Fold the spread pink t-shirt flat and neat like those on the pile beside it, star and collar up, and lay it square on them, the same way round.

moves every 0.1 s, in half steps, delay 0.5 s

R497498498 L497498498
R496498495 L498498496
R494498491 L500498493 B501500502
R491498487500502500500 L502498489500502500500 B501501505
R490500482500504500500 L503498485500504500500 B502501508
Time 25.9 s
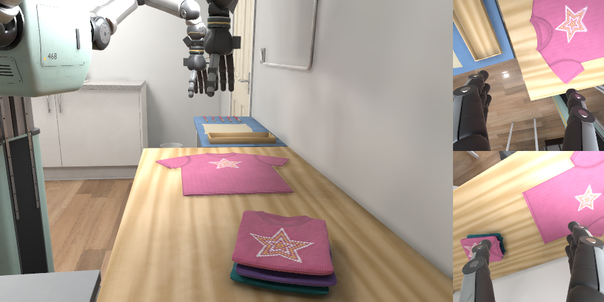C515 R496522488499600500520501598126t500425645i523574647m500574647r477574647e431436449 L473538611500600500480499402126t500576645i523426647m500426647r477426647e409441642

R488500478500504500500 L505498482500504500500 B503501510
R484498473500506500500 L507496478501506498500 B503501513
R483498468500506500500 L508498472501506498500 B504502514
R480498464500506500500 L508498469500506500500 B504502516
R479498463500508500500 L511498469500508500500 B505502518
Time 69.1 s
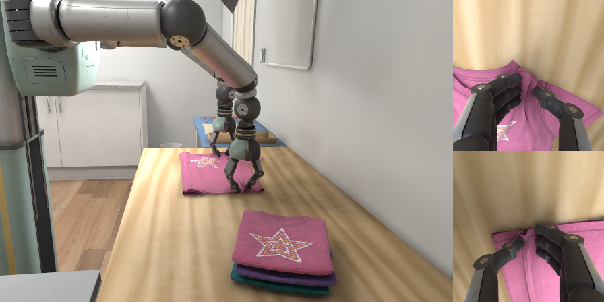C515 R516595500498600499401498487019t500482644i523518646m500519646r477519646e477484451 L501595591498600500599502513020t500518643i523479646m500480646r477480646e450484629

Rt500494501i500505501m500504500r500504500 L497504501t500505501i500498501m500497501r500497501
R497504498t500496501i500502501m500502501r500501501 Lt500501501i500499501m500499501r500499501
Lt500496499i500501500m500501500r500501500
Rt500501500m500499500 Lt500492498i500503499m500503499r500503499
R498506499t500506499i500498500m500498499r500498499 L497504501t500492497i500504499m500504499r500504499
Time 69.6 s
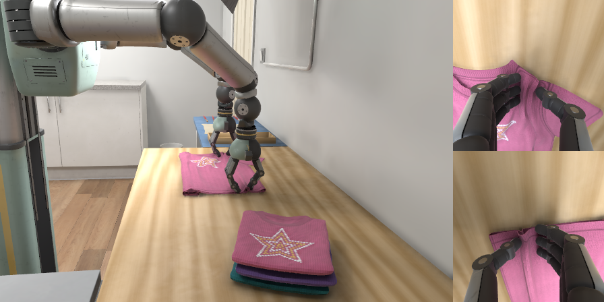C515 R517595500499600499401499487025t500479644i523521646m500521646r477521646e478484451 L502595591499600500599501513025t500522644i523478646m500479646r477479646e450484628

Rt500508498i500497499m500496499r500497499 Lt500495499i500503500m500503500r500503500
Lt500499500i500501500m500501500r500501500
R498504499t500508497i500495499m500495499r500495499 Lt500497500i500502500m500502500r500502500
Rt500507498r500495499 L498504499t500497499m500503500r500503500
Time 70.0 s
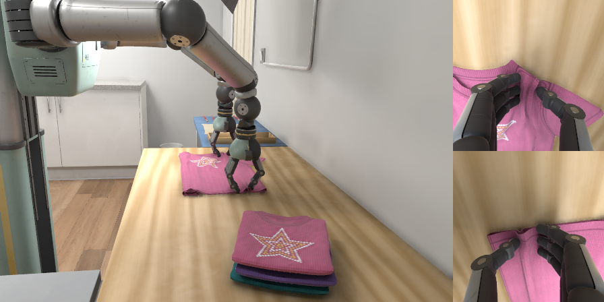C515 R517595500499600499401499487027t500477645i523521646m500521647r477522647e477483451 L501595591498600500599502513021t500519643i523480646m500480646r477480646e450484629

R498504499t500511496i500493498m500493498r500493498 Lt500492497i500505499m500505499r500505499
Ri500494499r500494499 Lt500491497i500506499m500506499r500506499
R498504499t500505499 Lt500494498m500504499
Rt500500501i500499501m500498501r500499501 Lt500498500i500502500
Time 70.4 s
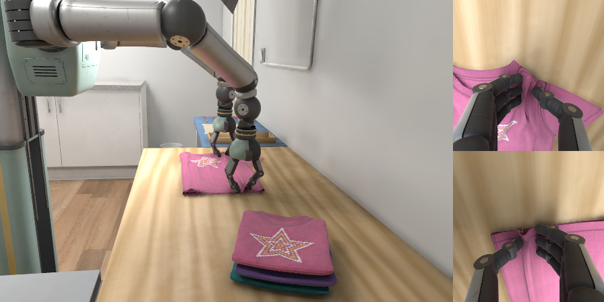C515 R517595500498600499401498487016t500484643i523518645m500518646r477519646e477484451 L501595591498600500599502513016t500516643i523482645m500482645r477482645e450484629

R498504499t500497502i500501501m500500501r500501501 Lt500501502i500500501m500501501r500500501
Rt500496502m500501501 L500504500t500503502i500499501m500500501r500499501
Rt500496502i500502501m500501501r500502501 Lt500504502i500498501
Rt500496502 Lr500499501
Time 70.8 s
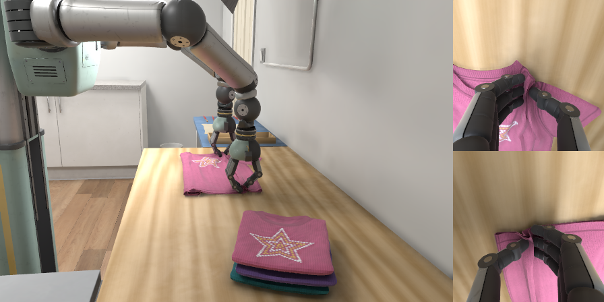C515 R516595500498600499401498487002t500493640i523512644m500513644r477512644e477484451 L501595591498600500599502513004t500509641i523487644m500486645r477487644e450484629

Rt500496502i500502501m500502501 Lt500503501i500499501
R498506499t500496502i500503502r500502501 Lt500503501i500498501m500499501r500499501
Rt500496503i500501502m500501502r500501502 Lt500503502i500500502m500500502
Rt500500501i500502501m500501501r500501501 Lt500499500i500499501m500499501
R498506499t500505499i500499500m500498500r500498500 L497504501t500492497i500502499m500503499r500503499
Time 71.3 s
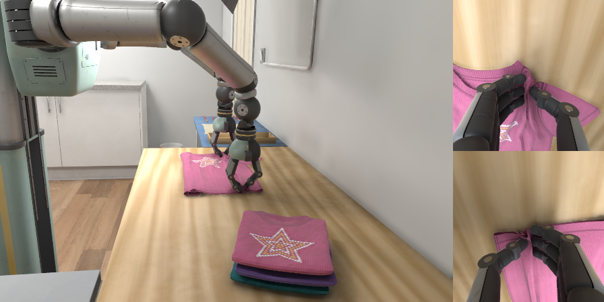C515 R517595500499600499401499487006t500489642i523512645m500513645r477512645e477484451 L501595591499600500599502513008t500512643i523487645m500486645r477487645e450484629

R498506499t500508497i500497499m500496499r500496499 Lt500488495i500505498m500505498r500505498
Rt500510495i500495498m500494498r500495498 Lt500485494i500507498m500507498r500508498
R498504499t500508497i500495499r500495499 Lt500488494i500506498m500507498r500507498
Rt500512494i500494498m500492497r500494498 Lt500483491i500509497m500511496r500509497
Rt500513493i500495498r500494498 Lt500484491
R498504499t500518490i500492497m500488496r500492497 Lt500482490i500507498m500514496r500508497
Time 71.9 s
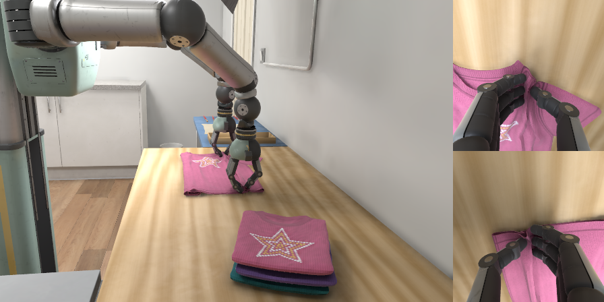C515 R517595500499600499401498487001t500492642i523511645m500511645r477511645e477484451 L501595591498600500599502513002t500508641i523489644m500488645r477489644e450484629

Rt500519489m500486495r500493497 L498504499t500481489i500506498m500515495r500508497
Ri500495498r500494497 Lr500508497
R497506498t500518489i500497499m500484495r500495498 Lt500481489m500516495r500508497
Rt500518489
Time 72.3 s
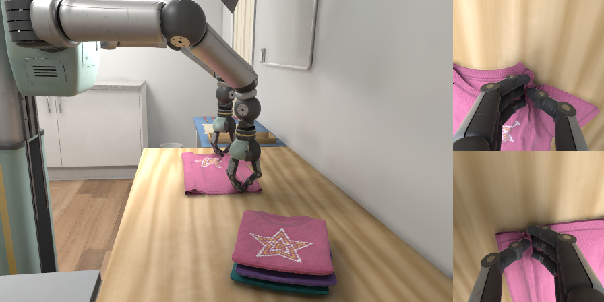C515 R517595500499600499401499487000t500495641i523505643m500512645r477505643e477484451 L501595591499600500599502513001t500506641i523496643m500487645r477494644e450484629

Li500503499
Ri500499500r500496498 Lt500480488r500508497
Rt500518489
Rm500483494 Lm500517494
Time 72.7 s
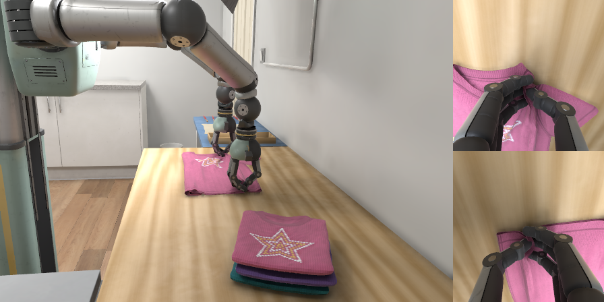C515 R517595500499600499401499487000t500497641i523499641m500513645r477501642e478484451 L502595591499600500599501513001t500505642i523499642m500486646r477495644e450484629

Ri500499500 Li500503499r500509496
hold
Rr500496498
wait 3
R491492496501500498500 L494492501501500498500
R485478493 L493480503
R487466494t500518489m500482494r500496499 L492466502i500502499m500519494
R489458495501498503500i500499500m500481493 L488458500500500500500t500481488m500520493
R488458497m500480493 L488458500501500503500i500502499r500509496
R488460497500500504500m500479492r500495498 L487460499500500504500m500521492
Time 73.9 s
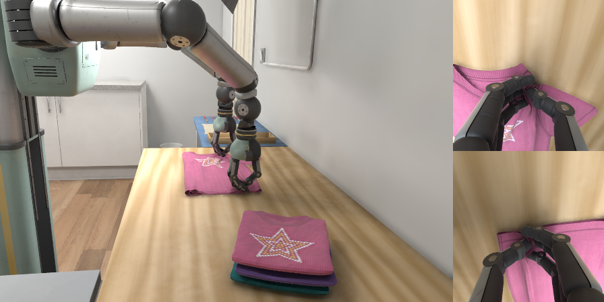C515 R517595500499600500401499487000t500497641i523497641m500513646r477500642e477483450 L502595591499600500599501513001t500505642i523501642m500486646r477496644e450484629

R488462497i500499500 L485462497500500504500
R485462497500500504500t500516490 L485462497500500504500
R481462497500500504500i500499500 L482462498500500504500t500483489
R479462496500500504500 L479462496500500504500
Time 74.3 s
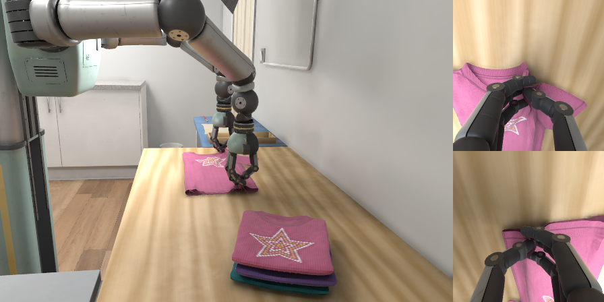C515 R514587499498600500401498486000t500501640i523497641m500515647r477500642e476478446 L500587591499600500599501513000t500501640i523503641m500484648r477496644e448480631

R477464495i500499500m500478492 L476464497500500504500r500510496
R476468497500500504500m500477491r500495498 L476466497
R474468495i500499500 L473468497500500504500t500483489i500501500m500522491e493476503
R472468496500500504500 L473468497e494466498
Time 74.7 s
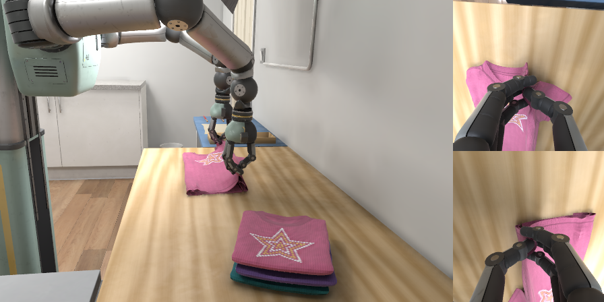C515 R511579499495600500401495487000t500502640i523496641m500515648r477499642e475474444 L497579591495600500599505513000t500501640i523504640m500484648r477496644e447475633

R470470495500500504500m500477491 L472470496500500504500e494468498
R470472495500500504500i500499500 L467472496500500504500e492474502
R467474496500500504500t500515491e495480497 L467474496500500504500e491484506
R466476495t500515490e492472497 L467476496500500504500
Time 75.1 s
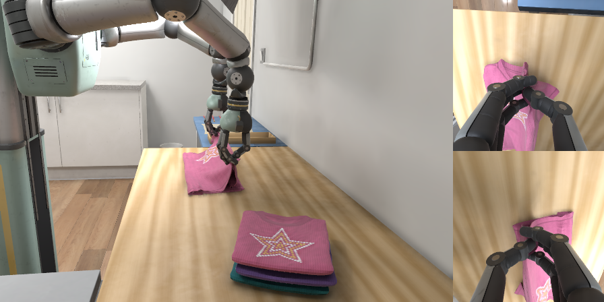C515 R507572498493600500401493487000t500503639i523495641m500515648r477498642e474470441 L492572590493600499599507513000t500500640i523504640m500484648r477496645e444471635

R466476495498500503500m500476490r500495497e491468499 L466478495500500504500
R464478493500500504500t500515490e493478496 L463478495500500504500e488480504
R464480493500500504500 L463478495e487468501
R461482494500500504500r500495498 L461482494500500504500e489478502
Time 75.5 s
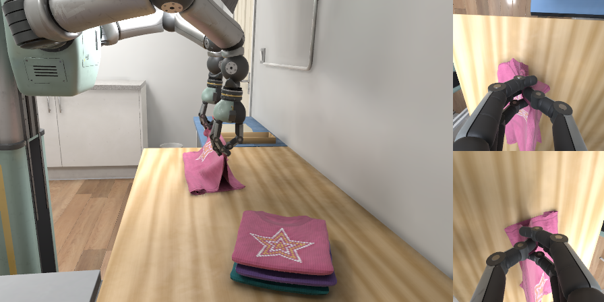C515 R501566497490599499401490486000t500503639i523495641m500515648r477498642e472466439 L486566590490600499599510513000t500500640i523504640m500484648r477496645e442465636

R461484494500500504500 L461486494e491492506
R461486494500500504500i500499500 L461488494500500504500
R461490494500500504500 L461488494500500504500
R463492495500500504500m500475490e494492494 L463490495500500504500
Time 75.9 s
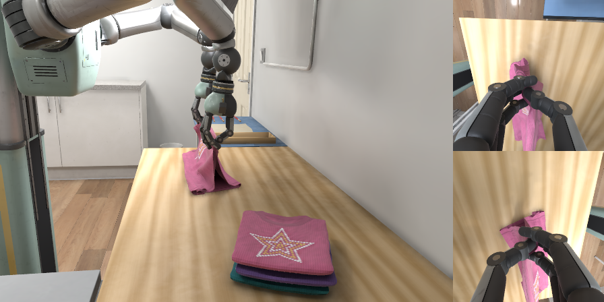C515 R493561496487599499402487487000t500503639i523494641m500516649r477498642e470460436 L479561589487599499598513513000t500500640i523504640m500484648r477497645e439460638

R476494497t500515490r500495497e496488500 L476494497
hold
hold
hold
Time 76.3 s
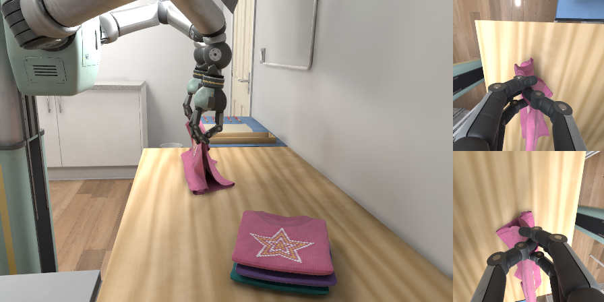C515 R485558495485599498402484487000t500504639i523494641m500516649r477498642e468459433 L471558588484599498598516513000t500500640i523504640m500484648r477497645e436458641

hold
Rr500495498
hold
L497498501
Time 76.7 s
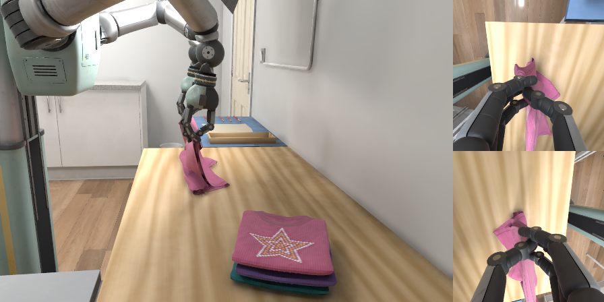C515 R481557495483599498402483487000t500504639i523493641m500516649r477497642e468457433 L467557587483599498598517513000t500500640i523504640m500484648r477497645e435458641

Ri500499499r500494497
hold
hold
hold
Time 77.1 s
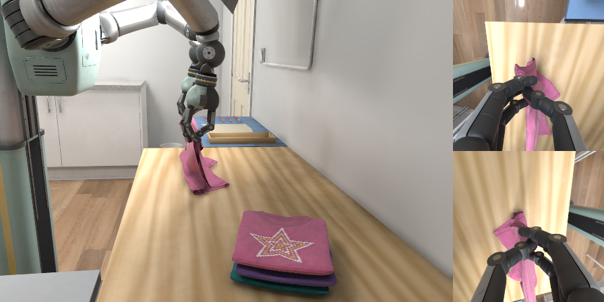C515 R481557495483599498402483487000t500504640i523493641m500516649r477497643e468457433 L467557587483599498598517512000t500500640i523504640m500484648r477497645e435458641

hold
R507508500 L504506500
R516516501500502500500 L512514500
R522520502 L516520501
R521518504 L518520502
R519518503499500502500 L518518502499500502500
R518518502 L518516502
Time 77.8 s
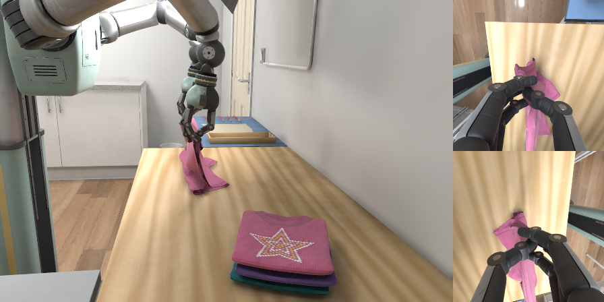C515 R482558495483599498402483487000t500504640i523493640m500516649r477497642e468458433 L467558587483599498598517512000t500500640i523504640m500484648r477497645e435459641

R518518502499500502500 L517518504499500502500
R518518502501500503500 L518518502501500503500
R521518501 L519518503
R521518501499500502500 L519518503499500502500
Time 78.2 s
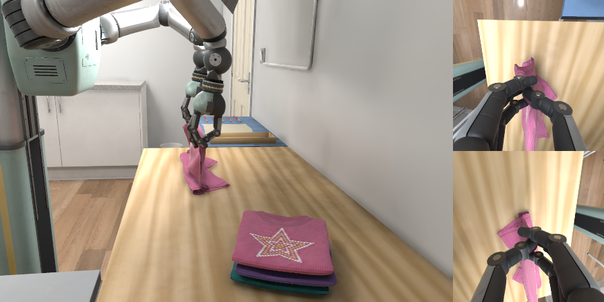C515 R487563496482598498402482487000t500504640i523493640m500516649r477497642e470461436 L472562588482598498598518512000t500500640i523504640m500484648r477497645e438461639

R518518502499500502500 L519516503499500502500
R518518502 L518516502
R519518500501500503500 L518518502501500503500t500483489
R519518500 L519518503
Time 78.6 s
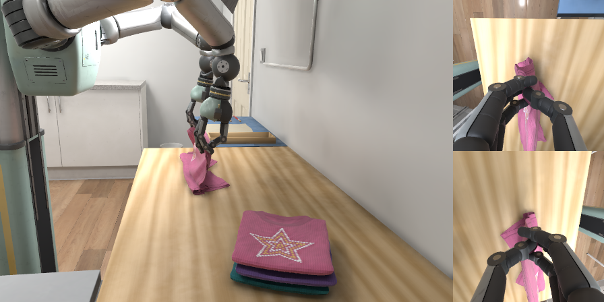C515 R492567496480598498403480487000t500503640i523493640m500516649r477497642e472463440 L476567588480598498597520512000t500500640i523504640m500484648r477497645e442464636

R521518501499502502500 L519518503
R519518503499500502500 L518518502499500502500
R518518502 L519518503
R518516502501500503500 L519518503501500503500
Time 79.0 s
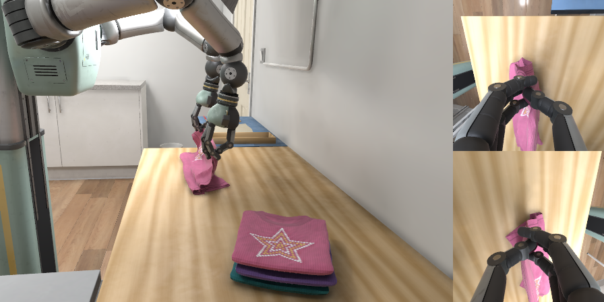C515 R496571497478598497403478487000t500503640i523493640m500516649r477497642e474466444 L481571589478598497597522512000t500500640i523504640m500484648r477497645e445466633

R521516501 L518518502
R521518501 L521516501
R521518501500500500500 L519518503500500500500
R521518501 L521518504499500502500e517512473
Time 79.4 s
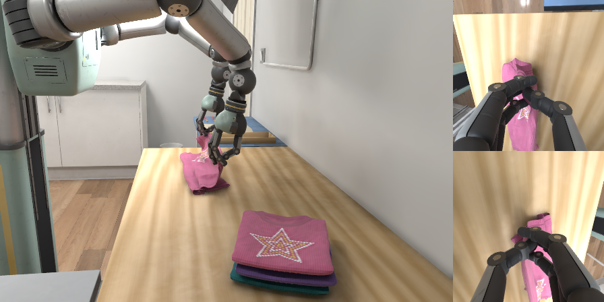C515 R501576498476597497404476487000t500503640i523493640m500516649r477497642e476469448 L486576590476597497596524512000t500500640i523504640m500484648r477497645e448469630

R519518503499500502500 L519518503e517514473
R521518501 L519516503e516518475
R521518501 L519518503e517518470
R516518501 L519518503
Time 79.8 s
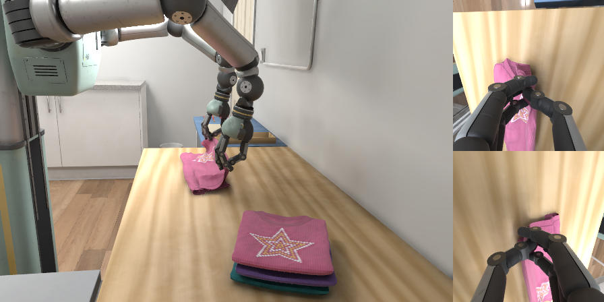C515 R506580498475597497404475488000t500504640i523493640m500516649r477497642e477473453 L491580590475597497596525512000t500500640i523504640m500484648r477497645e451472625

R518518502 L518518502
R518516502 L515516503
R516518501 L518518502
R518516502 L518516502
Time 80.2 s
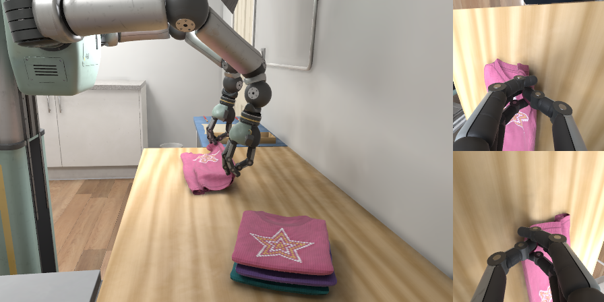C515 R511585499474596496404474488000t500504640i523493640m500516649r477497642e478476459 L496585591474597497596526512000t500500640i523504640m500484648r477497645e454475620

R516514501 L513512501
R512508500 L512508503
R512504500 L511506502
R509506501 L512506500
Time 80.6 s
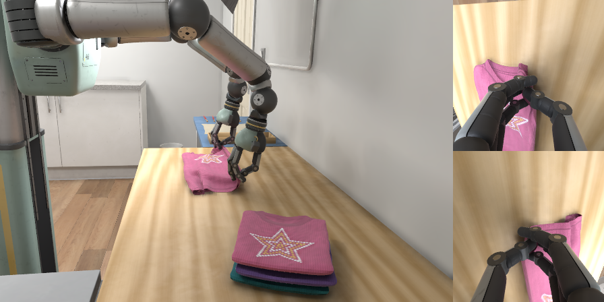C515 R515589499474596496404474488000t500504640i523493640m500516649r477497642e479481465 L500589591474597497596526512000t500500640i523504640m500484648r477497645e457478616

R510508499 L512506500
R510506499 L509504501
L503502502
hold
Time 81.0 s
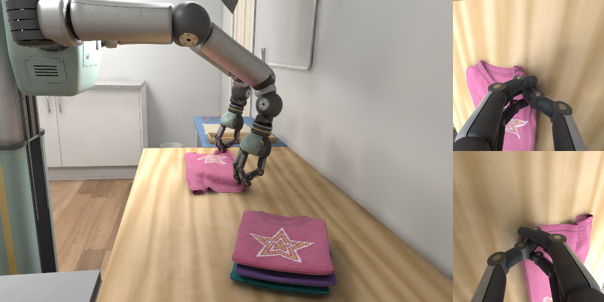C515 R519591500474596497404474488000t500504640i523493640m500516649r477497642e479484469 L503591592474597497596526512000t500500640i523504640m500484648r477496645e458481612

hold
R497498498
L498498499
hold
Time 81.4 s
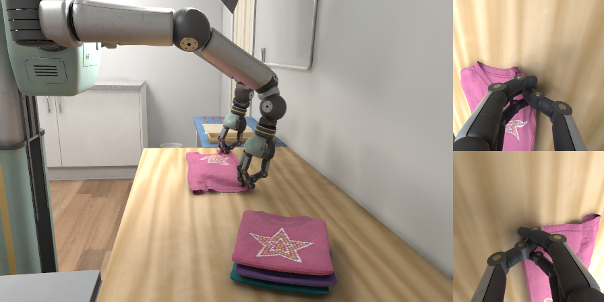C515 R521592500474596496404474488000t500504640i523493640m500516649r477497642e478486473 L506592592474597497596526512000t500500640i523504640m500484648r477496645e459483609

hold
hold
R495498497 L494498501
hold
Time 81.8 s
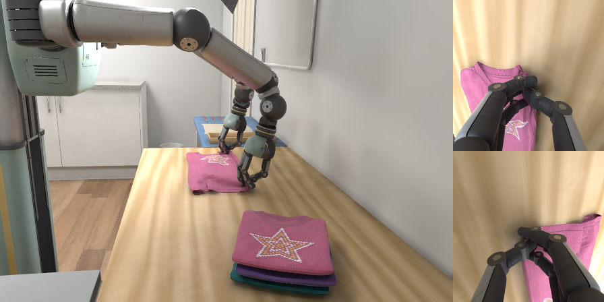C515 R521592500474597496404474488000t500504640i523493640m500516649r477497642e478486473 L506592592475597497596526512000t500500640i523504640m500484648r477496645e459483609

R495498497
hold
hold
hold
R497494501 L497496498502498501500
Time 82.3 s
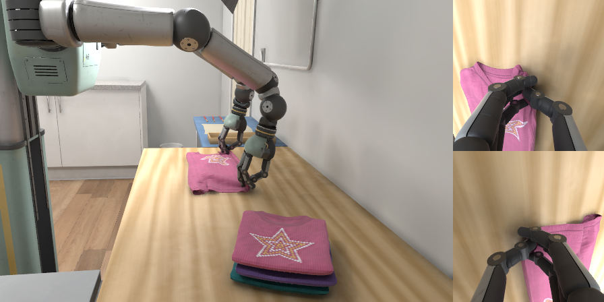C515 R521592500474597496404474488000t500504640i523493640m500516649r477497642e478486473 L505592592474597497596526512000t500500640i523504640m500484648r477496645e459483610

R498492503i500501501r500496498 L498496496
Rt500506496i500507503m500482493r500502500 L498496496t500492495i500494502m500516494r500503498
R497496501501500498500t500497501i500510505m500486495r500505502 L497494498t500502501i500491504m500512496r500499500
R501490498500500496500t500485505i500516506m500494497r500513504 L503490499500500496500t500514504i500484505m500503498r500491501
R508486498502500494500t500487506i500511505m500492498r500510504 L509486501500500493500t500512505i500488505m500506498r500494502
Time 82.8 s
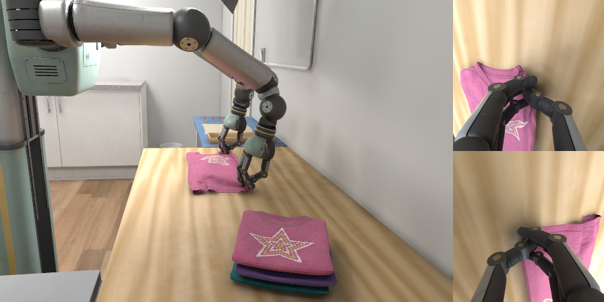C515 R521592500474597496404474488000t500504640i523493640m500516649r477497642e478486472 L505592592474597497596526512000t500500640i523504640m500484648r477496645e459483609

R511484502501500491500t500483506i500510503m500495497r500512503 L512484500501500491500t500515504i500488503m500501498r500491501
R508484503502500489500i500504501m500495498r500504501e501498484 L511482502502498489500t500507502i500496501m500499500r500496501
R503474499503500488500t500492501i500505500m500502499r500505500 L503474502501500487500t500506500i500495500m500495500r500495500
R497464498503500485500t500500499i500501499m500502500r500500499 L497464501503500485500t500501500i500499500m500497501r500499500
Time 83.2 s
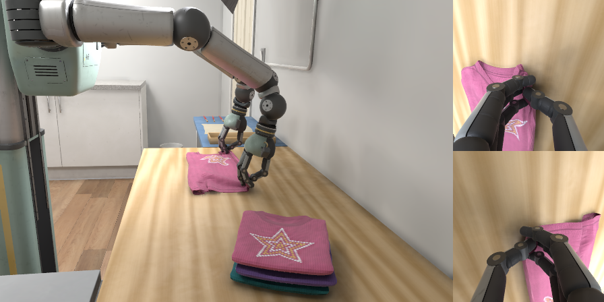C515 R521591501475597497404475488000t500502640i523500643m500515649r477500644e478485472 L506591592474597497596526513000t500502641i523499643m500485648r477495645e459482609

R494456498502500482500t500499499i500504500m500505501r500503500 L494458498504500483500t500504500i500496500m500495500r500496500
R492456497502500482500t500501499i500501500m500503500r500501500 L493456496502500482500t500502500i500498500m500498500r500498500
R494458498504500483500t500497500i500505500m500505500r500504500 L494458498501500484500t500505500i500495500m500495500r500495500
R494462501503500485500t500493500i500507500m500508500r500507500 L496462500503500485500t500507500i500493500m500493500r500493500
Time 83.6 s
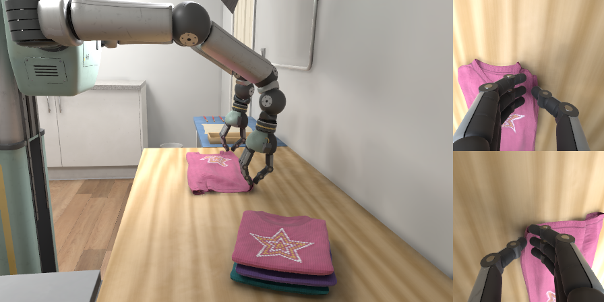C515 R524588501482598498403482487005t500486646i523510647m500509646r477511647e479482466 L509588592481598498597519514010t500515645i523487647m500488646r477487646e457478614

R496476500t500490500i500510500m500510500r500510500 L497476498t500510500i500490500m500490500r500490500
Rt500489500i500511500m500511500r500511500 Lt500511500i500489500m500489500r500489500
Rt500488500i500512500m500512500r500512500 L499500502500500500500t500512500i500488500m500488500r500488500
Rt500488500i500512500m500512500r500512500 Lt500509500
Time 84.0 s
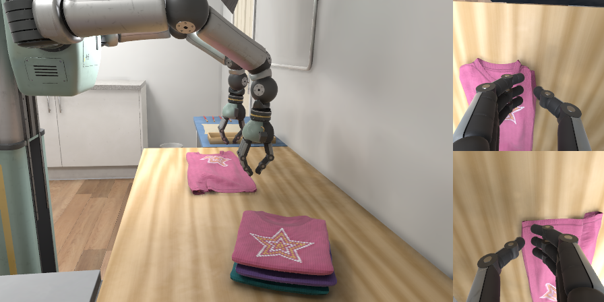C515 R524578501496600500401496487011t500484645i523514647m500513646r477514647e477473454 L508578592496600500599504513018t500519645i523483647m500483646r477483646e452471624

hold
hold
hold
R497500508501494498500 L492498490500492500500
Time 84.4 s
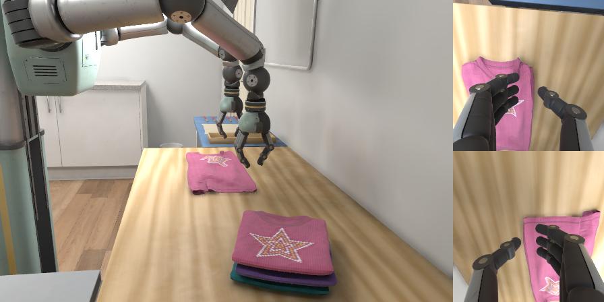C515 R523575501500600500401500487031t500475645i523524647m500524646r477524647e477471451 L508575592499600500599500513038t500528645i523472647m500472647r477472647e451469626

R496502514500486500500t500498500i500501500m500501500r500501500 L487500482500484500500t500502500i500499500m500499500r500499500
R493502519500480500500 L484502478500480500500
R492500523500476500500i500501500m500501500r500501500 L481502474500478500500i500499500m500499500r500499500
R493500526500474500500i500501500m500501500r500501500 L481502471500476500500
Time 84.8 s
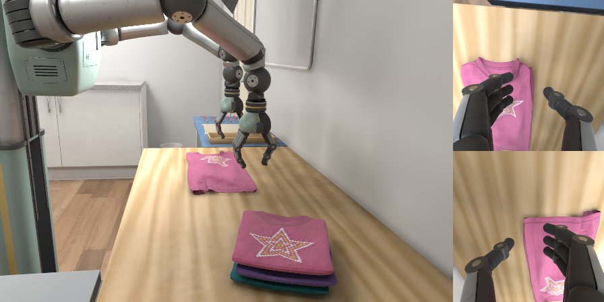C515 R523575501500600500401500487051t500465645i523534647m500534646r477534647e477471451 L508576592500600500599500513051t500535645i523466647m500466647r477466647e450469626

R493502526500474500500t500499500i500501500m500501500r500501500 L477502469500474500500t500501500i500499500m500499500r500499500
R491502530499472497500i500501500m500501500r500501500 L478502467500472500500
R491502530499470497500t500498500i500501500m500501500r500502500 L477502466500470500500t500501500i500498500m500499500r500499500
R491502532500468500500i500501500m500501500 L474502462500468500500t500501500m500499500r500499500
